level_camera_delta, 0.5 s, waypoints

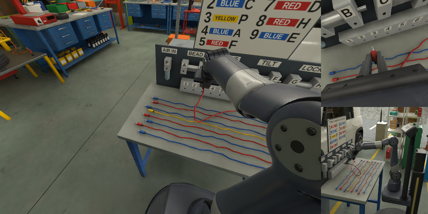R 222 367 501, 17 83 54, 95 -1 -30, 16. Base. Camera 531, 0 73 69, 100 0 0

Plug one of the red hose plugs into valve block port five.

R611564500500505500484 B500500500
